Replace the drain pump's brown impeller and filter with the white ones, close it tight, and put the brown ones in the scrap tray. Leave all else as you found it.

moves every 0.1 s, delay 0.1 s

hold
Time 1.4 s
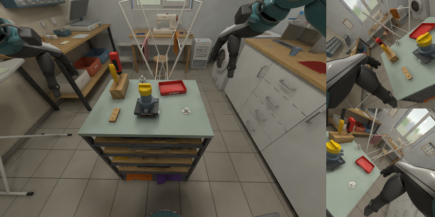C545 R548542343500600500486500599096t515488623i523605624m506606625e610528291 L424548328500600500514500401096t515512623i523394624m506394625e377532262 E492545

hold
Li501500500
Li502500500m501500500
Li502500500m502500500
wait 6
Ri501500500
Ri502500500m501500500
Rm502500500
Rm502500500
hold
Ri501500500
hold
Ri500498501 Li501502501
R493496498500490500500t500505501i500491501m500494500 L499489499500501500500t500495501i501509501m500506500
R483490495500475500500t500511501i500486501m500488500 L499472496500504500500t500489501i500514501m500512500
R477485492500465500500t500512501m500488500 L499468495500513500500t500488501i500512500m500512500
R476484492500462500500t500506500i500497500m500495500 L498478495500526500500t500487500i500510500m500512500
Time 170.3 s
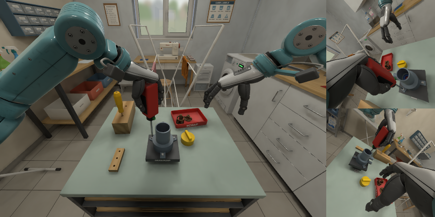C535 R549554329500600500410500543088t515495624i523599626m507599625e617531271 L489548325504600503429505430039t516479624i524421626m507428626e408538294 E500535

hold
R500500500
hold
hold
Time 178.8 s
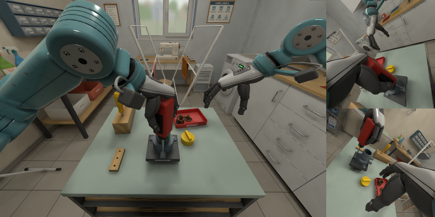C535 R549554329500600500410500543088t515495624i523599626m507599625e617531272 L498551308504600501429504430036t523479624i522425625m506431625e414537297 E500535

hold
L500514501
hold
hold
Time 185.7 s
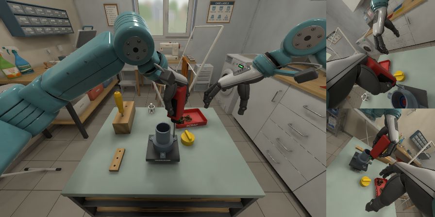C535 R549554329500600500410500543088t515495624i523599626m507599625e617531272 L509552326504600501429504430037t522479624i522425625m506430625e425537299 E500535

hold
L500513500
hold
hold
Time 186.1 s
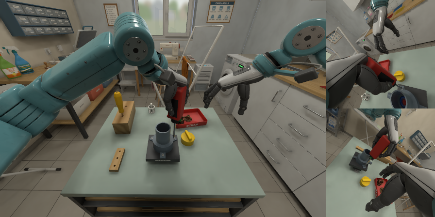C535 R549554329500600500410500543088t515495624i523599626m507599625e617531272 L509552326504600501429504429036t524479624i522425625m506431625e425537299 E500535

hold
hold
hold
L500508500499501502500
L500505500499499502500
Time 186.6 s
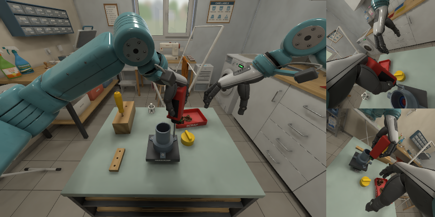C535 R549554329500600500410500543088t515495624i523599626m507599625e617531272 L509552326505600501430504428036t526479624i522424625m506432625e425537299 E500535

L500501500499498501500
L500497500499498500500
L500494500
L500491500
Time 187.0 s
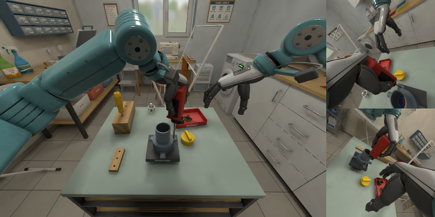C535 R549554329500600500410500543088t515495624i523599626m507599625e617531271 L509551326503600500433502426036t525479624i522424625m506431625e425535299 E500535

L500488499
L500483499
L498464501
L493452505500500501500
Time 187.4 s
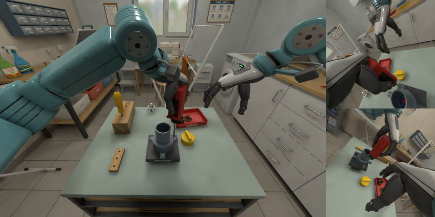C535 R549554329500600500410500543088t515495624i523599626m507599625e617530271 L509549326504600500433503426036t523478624i522424625m506429626e426534298 E500535

L484457515500497501500
L474466524499494500500
L465480531500491500500
L461494535500489500500t499476493m499517494
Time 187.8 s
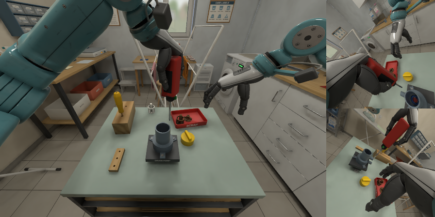C535 R549554329500600500410500543088t515495624i523599626m507599625e616531271 L502531332503600500436502423037t521478624i522424625m506428626e427524297 E500535

L459504536500488500500
L459508536500489500500
L460509536501490500500e484504497
L460509536501490500500e488502498
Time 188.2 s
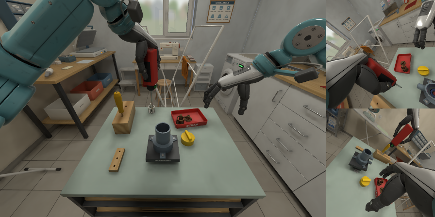C535 R549554329500600500410500543088t515495624i523599626m507599625e617531271 L485531347503600500450502414037t521478624i522424625m505429626e420525296 E500535

L460508536501490501500t500476493e490502497
L460509536500490501500
L460508536500490500500
R500500500 L460508536501489500500
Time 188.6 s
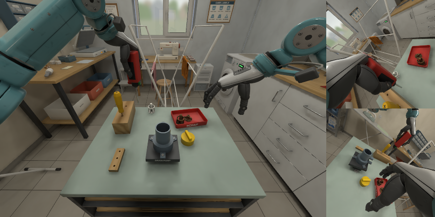C535 R549554329500600500410500543088t515495624i523599626m507599625e617530271 L468534363503600501463502407036t522477624i522424625m505429626e416525295 E500535

L461510535501489500500
L464514533501490500500
L476524523500493501500
L488532511t500476493
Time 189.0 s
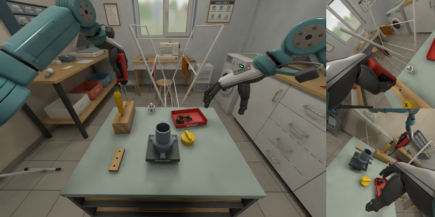C535 R549554329500600500410500543088t515495624i523599626m507599625e617530271 L452539378503600502478502403036t522477624i522424625m505429626e418525296 E500535

L497523503501500500500
hold
hold
hold
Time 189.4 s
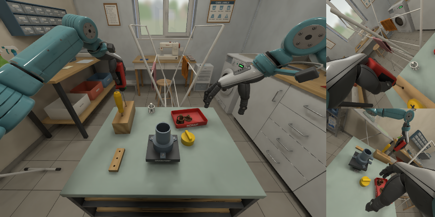C535 R549554329500600500410500543088t515495624i523599626m507599625e617530271 L448549381503600502480502402036t522477624i522423625m505429626e416531296 E500535

L500499500
hold
hold
hold
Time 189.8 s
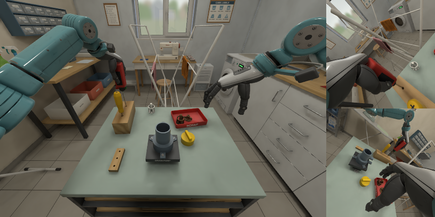C535 R549554329500600500410500543088t515495624i523599626m507599625e617530271 L448549381503600502480502402036t523477624i522423625m505429626e416531296 E500535

L500504500499499500500
L500509500498498500500
L500516500498499500500t500476493
L500520500
L499526500e490514498
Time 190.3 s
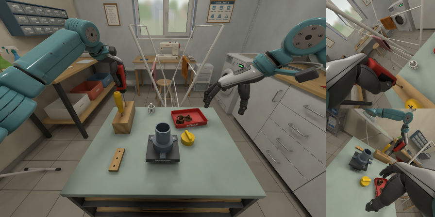C535 R549554329500600500410500543088t515495624i523599626m507599625e617530271 L448553381503600500481500402036t523477624i522423625m505429626e416533296 E500535

L499528500e490515497
L500524500e493513498
L500517500t500482496m500513496
L500509500t500494499i500501500m500504499
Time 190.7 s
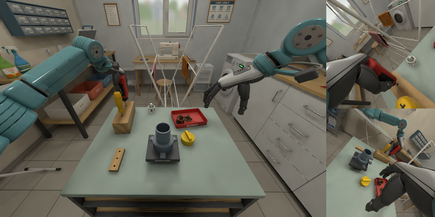C535 R549554329500600500410500543088t515495624i523599626m507599625e617531271 L448564381503600500481500402036t523477624i522423625m505429626e412539296 E500535

L500502500t500501500i500499500m500499500
L500501499i500498500m500498500
Lt500501500i500497500m500498500
Lt500502500i500497500m500498500
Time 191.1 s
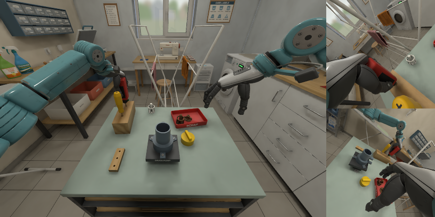C535 R549554329500600500410500543088t515495624i523599626m507599625e617531271 L448566381503600500481501402040t524480624i522422625m505427626e412540296 E500535

Lt498507500i500494500m500493500
Lt494513500i501487500m500488499
Lt492515500i501485500m501489499
Lt494509500i502487499
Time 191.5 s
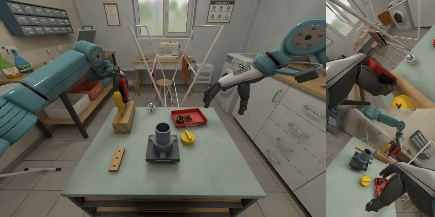C535 R549554329500600500410500543088t515495624i523599626m507599625e617531271 L448566381503600500481500402059t520489625i523412625m505418626e412540296 E500535

Lt497502500i501492499
Li501498500
Lt499498500i500504501
Li500506501
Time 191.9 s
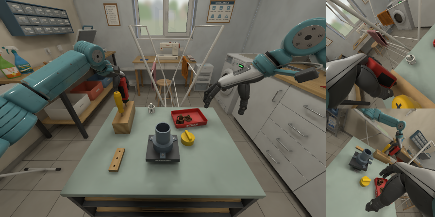C535 R549554329500600500410500543088t515495624i523599626m507599625e617531271 L448566381503600500481500402071t516494625i524402625m506414626e412540296 E500535

Li500506501
Lt500499500i500501500m500501500
Lt500488500i499504501m500506499
Lt501478498i499509501m500511498
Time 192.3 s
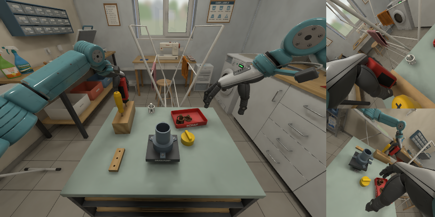C535 R549554329500600500410500543088t515495624i523599626m507599625e617531271 L448566381503600500481500402067t515492625i524408626m506414626e412540296 E500535

Lt501476497i499511501m500512498
Lt500491499i500505500m500504499
Lt500493499i500506499m500505500
Lt500496500i500502499m500502501
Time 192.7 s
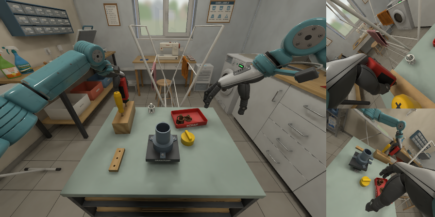C535 R549554329500600500410500543088t515495624i523599626m507599625e617531271 L448566381503600499481500402042t515479624i523419626m506426624e412540296 E500535

Lt500497500
Lt500499500i501498500m500500501
Lt500500499i501498500m500499500
L500501501t500501500
Lt500501500i500498500
Lt500501500m500499500
hold
Lt500501500
hold
Le498496499
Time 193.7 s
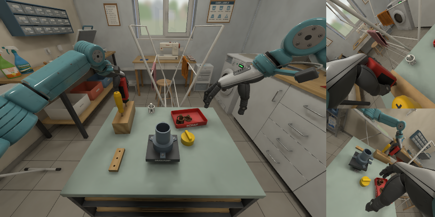C535 R549554329500600500410500543088t515495624i523599626m507599625e617531271 L448566381503600500481500402047t515482624i524416626m506424625e412540296 E500535

Le496488498
Le495483497
Le496481497
Le497481496
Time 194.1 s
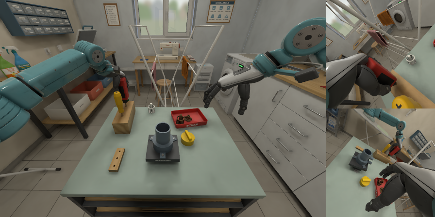C535 R549554329500600500410500543088t515495624i523599626m507599625e617531271 L448566381502600500481500402048t515483624i524416626m506424625e411536295 E500535

Le499480497
Le500482497
Lt501501500e501481496
Le503483498
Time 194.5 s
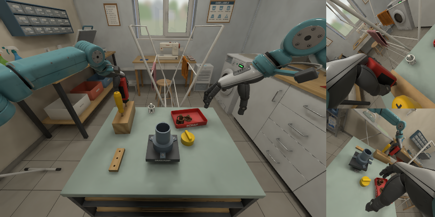C535 R549554329500600500410500543088t515495624i523599626m507599625e617531271 L448566381503600500481500402048t515483624i524416626m506424625e410528293 E500535

Le504481496
Le505481496
Re500500500 Lm500499500e507483497
Re500501500 Le508484497
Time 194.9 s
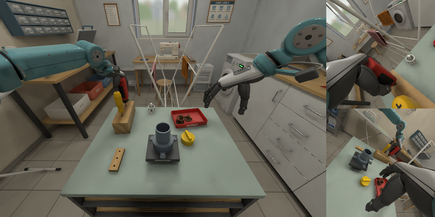C535 R549554329500600500410500543088t515495624i523599626m507599625e617530271 L448566381503600500481500402048t516483624i524416626m506424625e412520292 E500535

Le508487499
L499501501
Lt499500500
hold
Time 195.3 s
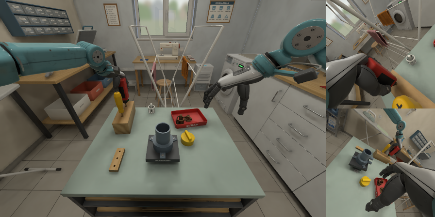C535 R549554329500600500410500543088t515495624i523599626m507599625e616531272 L448567382503600500481500402049t516483624i524416626m506424625e414515291 E500535

L500500500
hold
L500494500
L500481500
L501471500t500508500i500498499m500491500
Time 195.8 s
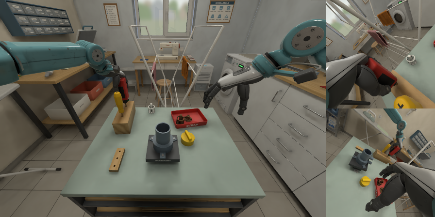C535 R549554329500600500410500543088t515495624i523599626m507599625e617531271 L448565381503600500481500402049t515484624i524416626m506423625e414515291 E500535

L501468500i500500499m500492500
L500468500t500508500i500498500m500492500
L500469500
L502467501t500492500i500506500m500507500
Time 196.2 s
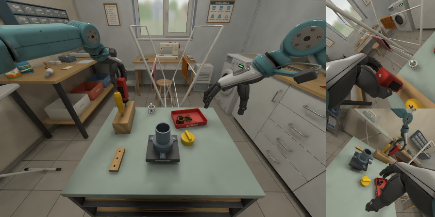C535 R549554329500600500410500543088t515495624i523599626m507599625e617531271 L448551381503600500481500402062t515491624i524414625m506415625e417512290 E500535

L505462502t500487500i500512500m500512500
L517474505501501500500t500487500i500512500m500512500
L533500510504502500500t500489500i500512500m500512500
L544520513505503500500t500501500i500501500m500500501
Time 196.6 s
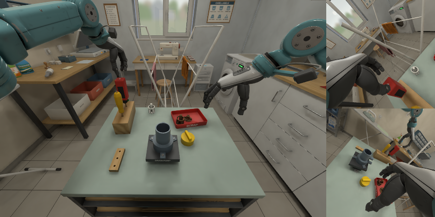C535 R549554329500600500410500543088t515495624i523599626m507599625e616531272 L453539383503600501480502402039t515480624i524426625m506426625e426510292 E500535

L546528514505503500500t501494499i500503499m500503499
L544531514506503500500t500499500i500503500m500502500
Re500500501 L541535512506504500500t500496500m500505500e520516507
L534539510505503500500t500497500i500504500e517517507
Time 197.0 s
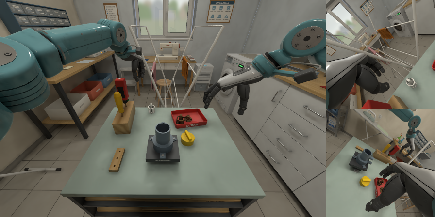C535 R549554329500600500410500543088t515495624i523599626m507599625e616531271 L472551389503600509476509403030t515476624i524431625m506431625e435516295 E500535

Re501499500 L525542508t501493498m500503499e514520507
L516542505t501483496i499508498m500507497e508520506
L507548503t500499500i500501500m500501500e499522506
L502545502t500495499i499503499m500504499
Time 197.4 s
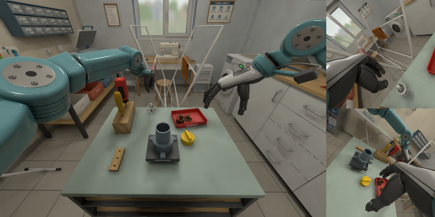C535 R549554329500600500410500543088t515495624i523599626m507599625e616531271 L482569392503599512474512404013t516465622i523437624m506437623e442524298 E500535

L500544499t499508502i500497501m500497502
L500535499
L500518500
Lt500503501
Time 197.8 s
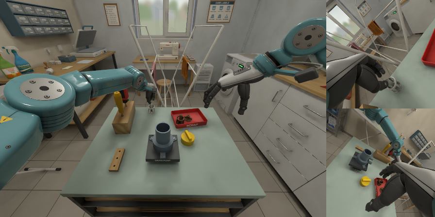C535 R549554329500600500410500543088t515495624i523599626m507599625e617531271 L482586392503599512474512404021t515471624i523435625m506434625e440531299 E500535

hold
hold
hold
L499508501
L499514501t500496500i500502500m500503500
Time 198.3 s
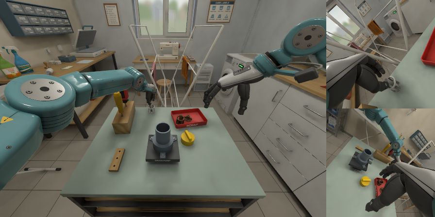C535 R549554329500600500410500543088t515495624i523599626m507599625e617531271 L482586392503599512474512404024t515473624i523434625m506434625e440532300 E500535

L500512500t500494500i500504500m500505500
Lm500505500
Lt500495500i500504500m500505500
Lt500495500i500504500m500505500
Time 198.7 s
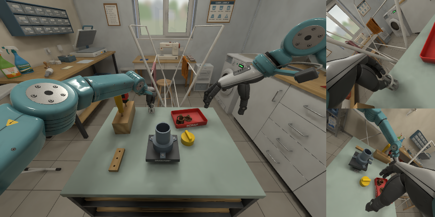C535 R549554329500600500410500543088t515495624i523599626m507599625e617531271 L482590392503599512474512404015t515468624i523437625m506438625e440534300 E500535

Li500504500m500506500
Lt500495500i500505500m500506500
Lt500500499i500505500m500501500
Lt500496499i500501500m500502499
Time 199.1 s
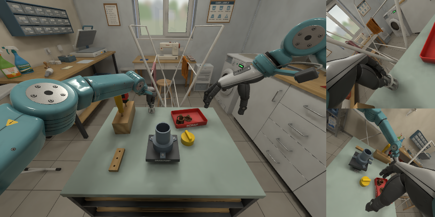C535 R549554329500600500410500543088t515495624i523599626m507599625e617531271 L482590392503599512474512404007t515464625i524441626m507444626e440534300 E500535

Lt501492497i500501498m500503497
Lt501490498m500504498
Li499502499
Lt500493498i499504500
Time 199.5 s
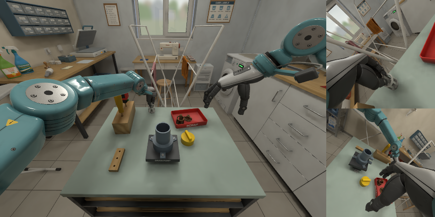C535 R549554329500600500410500543088t515495624i523599626m507599625e617531271 L482590392503599512474512404005t515463624i524442625m507444625e440534300 E500535

Li499505499
Lm499505498
R498503501500501500500t500504500i500498500m500497500 L500497500t501492497
R485516505500510500500t500506500i500496500m500495500 L500480500
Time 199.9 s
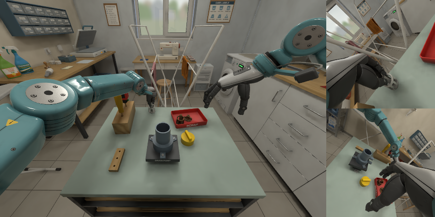C535 R549554329500600500410500543088t515495624i523599626m507599625e617531271 L482590392503599512474512404005t515463625i524442625m507444625e440534300 E500535

R471531509500519500500t500506500i500496500m500495500 L501462498500501500500t501492498i499503499m500503499
R463538510500523500500i500496500m500495500 L503455486500505500500
R463539511501524500500i501500500m500499500 L506459472499509500500
R465540510501524500500t500506500i500498500m500497500 L508467461499513500500
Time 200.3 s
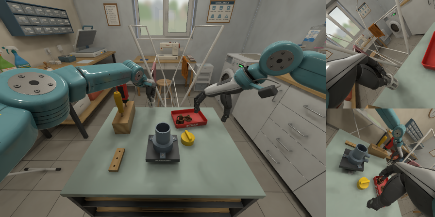C535 R539565332500600499422501562077t516501624i523594626m507593625e614532275 L483577389503599512471512405005t515463624i524442625m506445626e437527299 E500535

R470541509500521501500t500501500i500499500m500499500e480506519 L510475455499516501500t500491497i499505498m500504498e466470485
R480542506500513501500i500497500e486511513 L511480452499518501500t500490497e469476483
R491540502e494515507 L512481450499518500500e471481485
R498526500i500499500 L512481450499518500500e474486486
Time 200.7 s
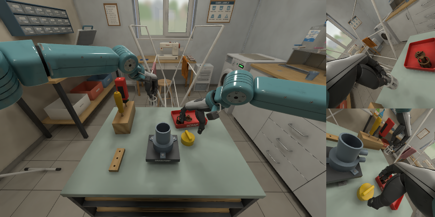C535 R527582336500600499443500582073t515504624i524592626m506591625e606535282 L487565371505599511451512414005t515463624i524442625m507445625e423514293 E500535

R500509500 L512480450499517500500e478488487
L511480450499517500500e481490488
L511481450498518501500e484491488
L512482451498518501500
